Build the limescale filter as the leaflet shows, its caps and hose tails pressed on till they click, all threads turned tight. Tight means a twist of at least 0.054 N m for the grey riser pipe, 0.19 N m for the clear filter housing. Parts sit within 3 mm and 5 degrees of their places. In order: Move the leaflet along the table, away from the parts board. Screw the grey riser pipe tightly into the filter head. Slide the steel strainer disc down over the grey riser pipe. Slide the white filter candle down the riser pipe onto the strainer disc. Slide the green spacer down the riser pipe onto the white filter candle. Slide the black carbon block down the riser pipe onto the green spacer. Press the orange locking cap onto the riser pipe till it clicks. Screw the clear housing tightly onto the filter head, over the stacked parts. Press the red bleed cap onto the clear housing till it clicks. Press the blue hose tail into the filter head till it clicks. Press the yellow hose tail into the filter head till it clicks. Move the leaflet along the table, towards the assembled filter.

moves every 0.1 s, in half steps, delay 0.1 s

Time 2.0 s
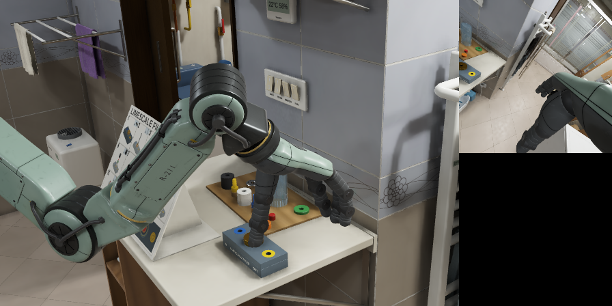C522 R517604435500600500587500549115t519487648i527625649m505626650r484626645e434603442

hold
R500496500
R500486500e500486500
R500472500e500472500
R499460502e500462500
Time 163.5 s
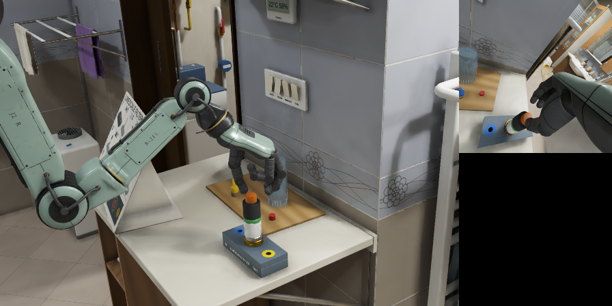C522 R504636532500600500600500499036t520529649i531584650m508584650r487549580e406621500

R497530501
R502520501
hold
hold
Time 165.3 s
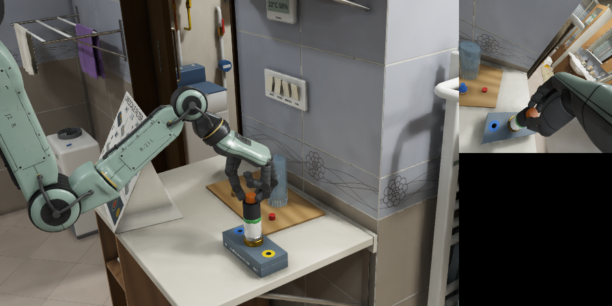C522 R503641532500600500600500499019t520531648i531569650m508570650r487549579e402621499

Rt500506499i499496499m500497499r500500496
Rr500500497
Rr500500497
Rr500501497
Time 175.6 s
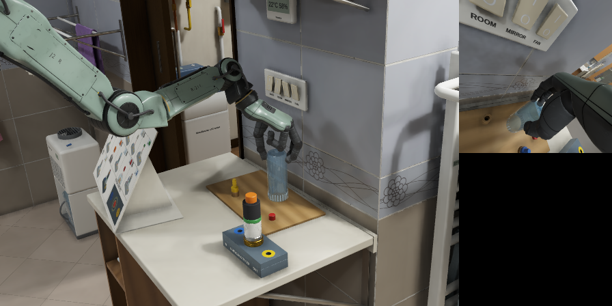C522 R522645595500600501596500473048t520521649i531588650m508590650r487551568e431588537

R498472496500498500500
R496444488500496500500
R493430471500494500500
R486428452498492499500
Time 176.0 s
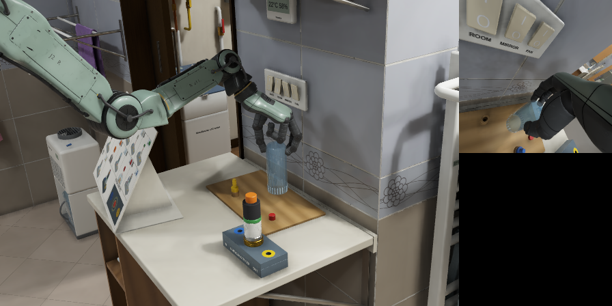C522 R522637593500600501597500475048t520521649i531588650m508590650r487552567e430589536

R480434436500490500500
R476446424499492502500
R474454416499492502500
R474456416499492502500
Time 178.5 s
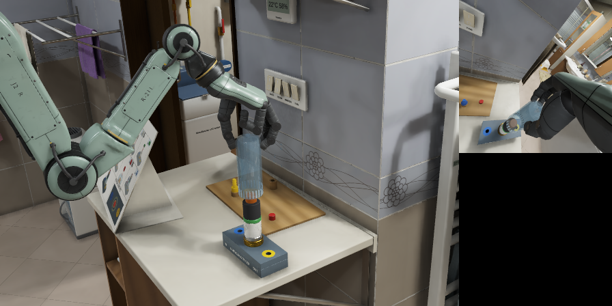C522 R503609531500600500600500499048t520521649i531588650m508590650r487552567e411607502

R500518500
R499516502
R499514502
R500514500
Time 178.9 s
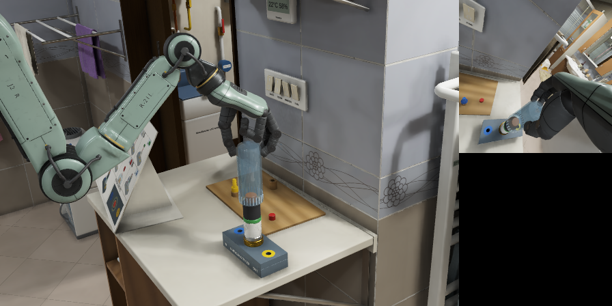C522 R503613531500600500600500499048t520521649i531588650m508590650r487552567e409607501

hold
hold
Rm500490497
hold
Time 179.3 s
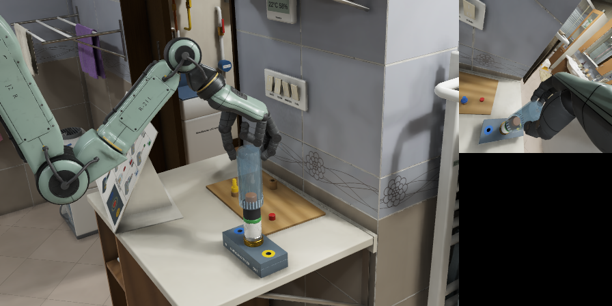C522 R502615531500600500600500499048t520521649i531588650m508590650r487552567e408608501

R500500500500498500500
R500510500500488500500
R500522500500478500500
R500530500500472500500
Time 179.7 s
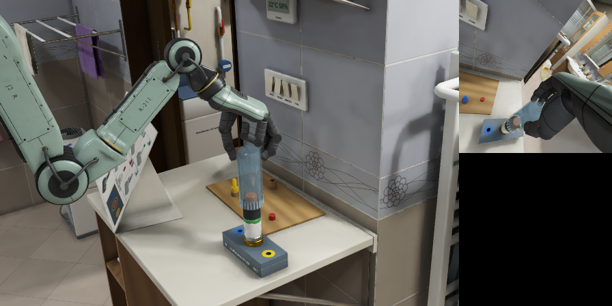C522 R503615532500600500600500501048t520521649i531588650m508589650r487552567e407608501

R500532500501470498500
R500532500501468498500
R500532500500468500500
R500532500500468500500
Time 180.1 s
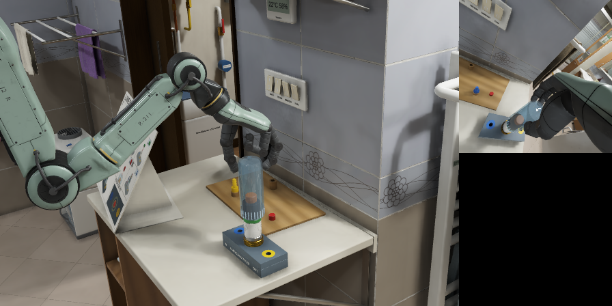C522 R503622532500600500597500526048t520521649i531588650m508589650r487552567e404609498

R500532500500466500500
R500532500500466500500
R501530498501470498500
R500528500501474498500
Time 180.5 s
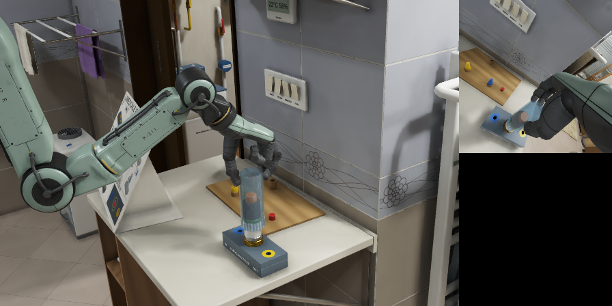C522 R503629532500600500588500547048t520521649i531588650m508589650r487552567e403609496

R500524500500478500500
R500518500500486500500
R500514500
R500508500
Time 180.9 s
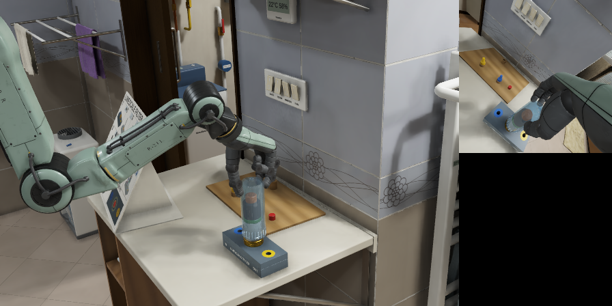C522 R503635532500600500578500563048t520521649i531588650m508589650r487552567e403609495

hold
hold
R500504500
R500508500
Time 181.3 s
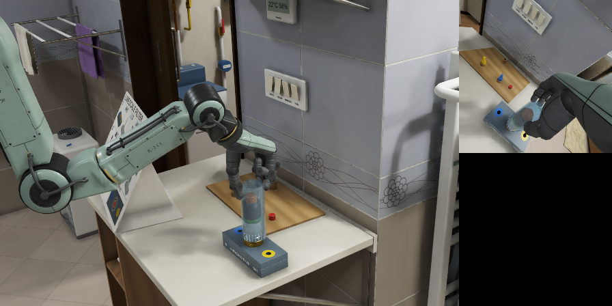C522 R503636532501600500578500563048t520521649i531588650m508589650r487552567e403609495

R500510500t502517498m500490497
R498508499500498500500
R498508499
hold
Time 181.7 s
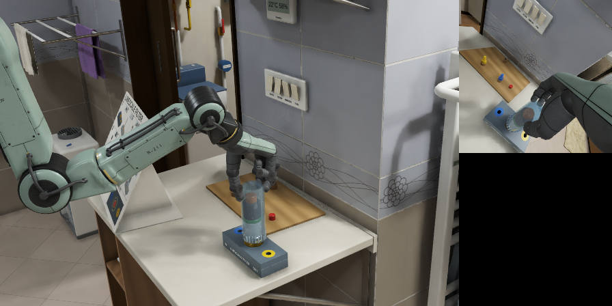C522 R503637532501600500577499564048t520521649i531588650m508589649r487552567e403609495

hold
R499504502
R497498501
R497494501
R499494502
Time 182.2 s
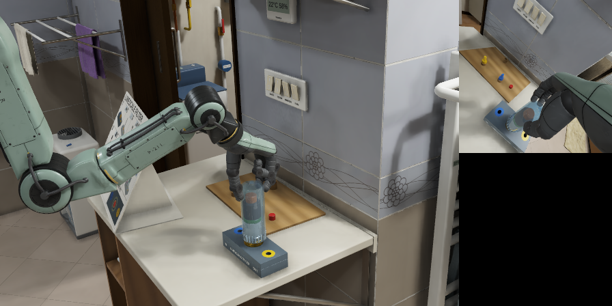C522 R503637532500600500577500564048t520521649i531588650m508589649r487552567e403609495

R499494502
hold
hold
hold
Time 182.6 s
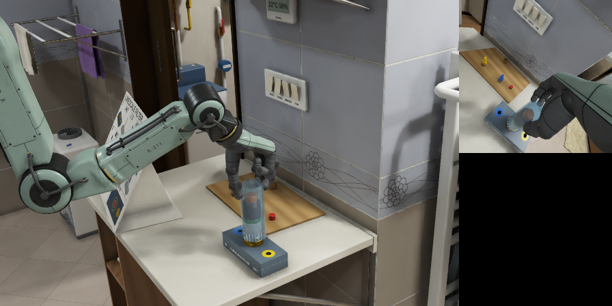C522 R503636532500600500577500564048t520521649i531588650m508589649r487552567e403609495

R500504500
R500508500
R500510500
R500510500t501518497i499493499
hold
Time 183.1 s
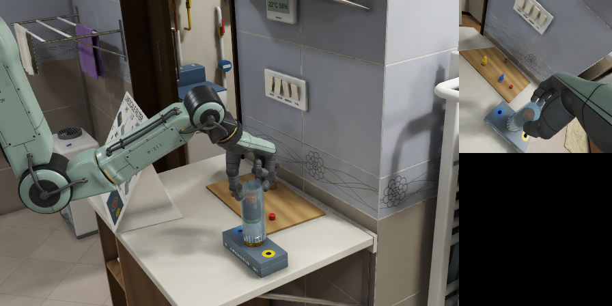C522 R503637532501600500577499564048t520521649i531588650m508589649r487552567e403609495

hold
R498504499
R498498499
R498496499
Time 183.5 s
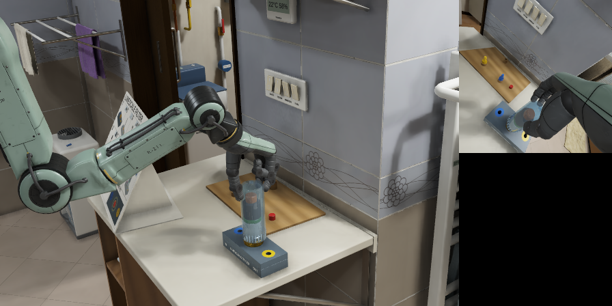C522 R503637532500600500577500564048t520521649i531588650m508589649r487552567e403609495

R498494499
R498494499
hold
hold
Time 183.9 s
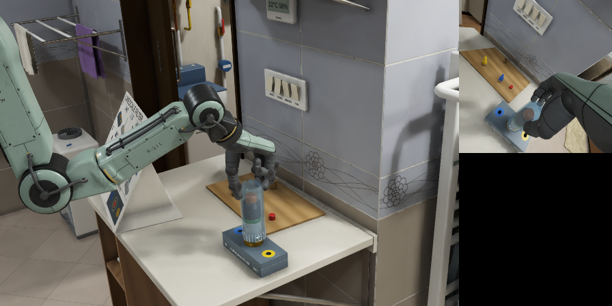C522 R502636532500600500577500564048t520521649i531588650m508589649r487552567e402609495

hold
R500504500
R499508502
R499510502
R498510499
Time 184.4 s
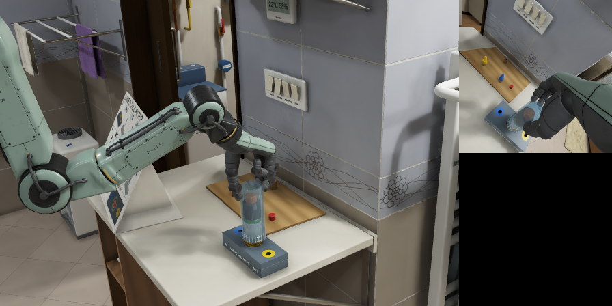C522 R502637532500600500577500564048t520521649i531588650m508589649r487552567e402609495

R498510499
hold
hold
R498504499
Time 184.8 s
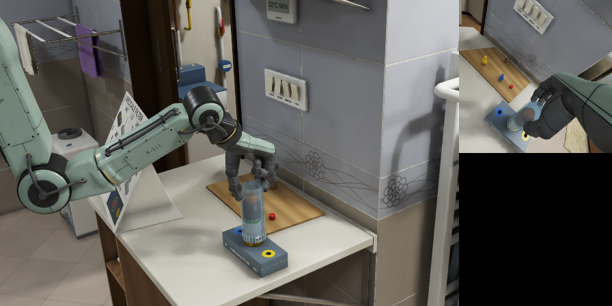C522 R502637532501600500577499564048t520521649i531588650m508589649r487552567e402609495

R498498499
R498496499
R498494499
R498494499
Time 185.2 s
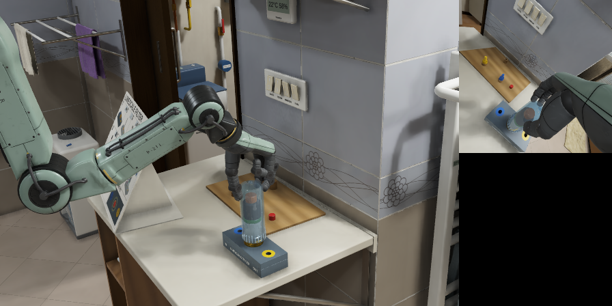C522 R502637532500600500577500564048t520521649i531588650m508589649r487552567e402609495

Rt500518497
hold
hold
R500504500
R500508500
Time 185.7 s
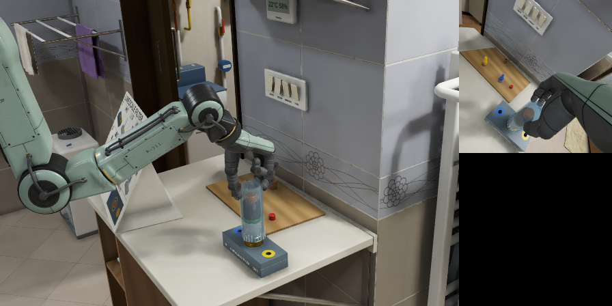C522 R502636532500600500577500564048t520521649i531588650m508589649r487552567e402609495

R500510500
R500510500
hold
hold
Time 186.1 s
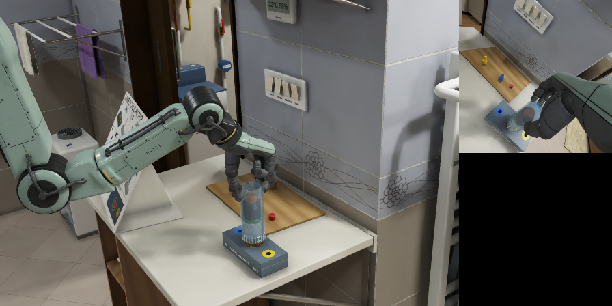C522 R502637532501600500577499564048t519521649i531588650m508589649r487552567e402609495

R497504501
R497498501
R497494501
R497492501
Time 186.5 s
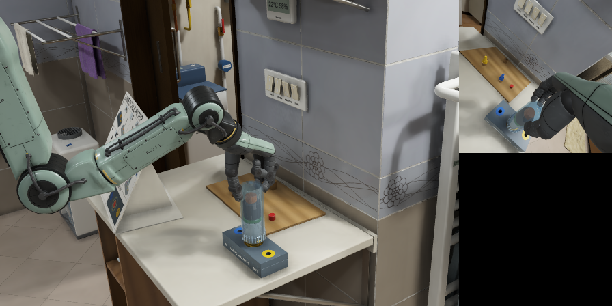C522 R502637532500600500577500564048t519521649i531588650m508589649r487552567e402609495

hold
hold
hold
R500504500
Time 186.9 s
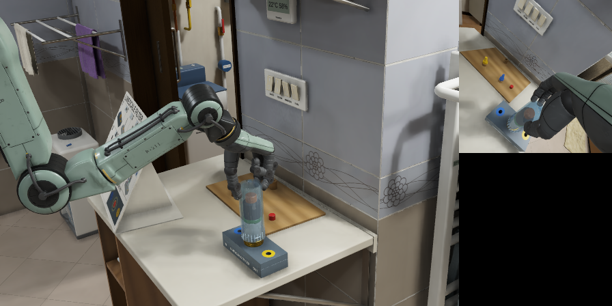C522 R502636532500600500577500564048t519521649i531588650m508589649r487552567e402609495

R500508500
R500510500
R500510500
hold
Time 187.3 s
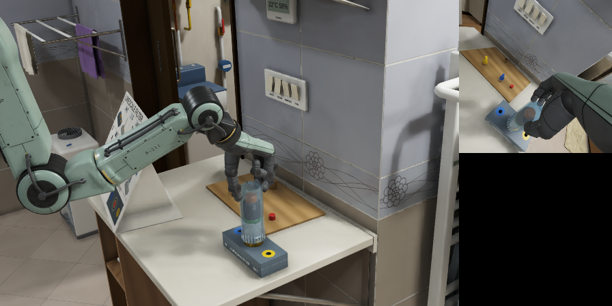C522 R502637532501600500577499564048t519521649i531588650m508589649r487552567e402609495

hold
hold
R499504502
R497498501
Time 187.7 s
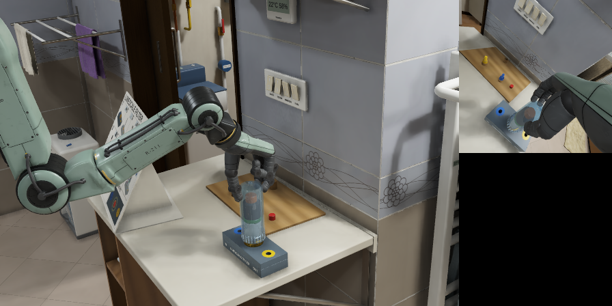C522 R502637532501600500577499564048t519521649i531588650m508589649r487552567e402609495

R497494501
R499494502
R499494502
hold
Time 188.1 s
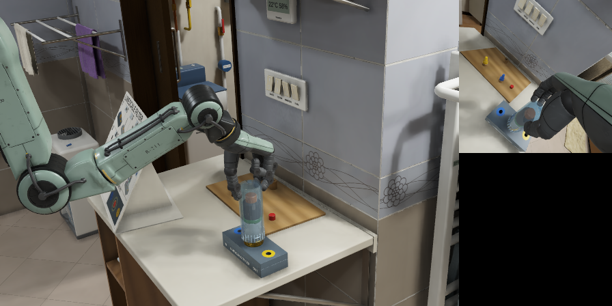C522 R502637532500600500577500564048t519521649i531588650m508589649r487552567e402609495

hold
Rt502518497m500490497
hold
R500504500
R500508500
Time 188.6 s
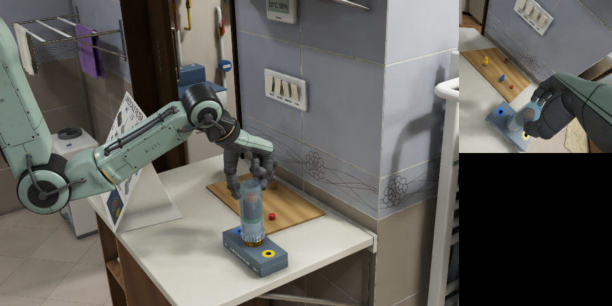C522 R502636532500600500577500564048t520521649i531588650m508589649r487552567e402609495

R500510500
R500510500
hold
hold
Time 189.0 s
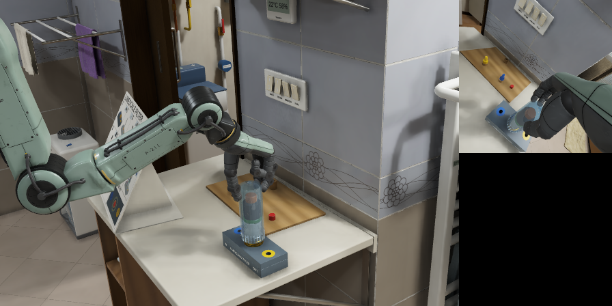C522 R502637532501600500577499564048t520521649i531588650m508589649r487552567e401609495

hold
R500502500
R500496500
R503494499
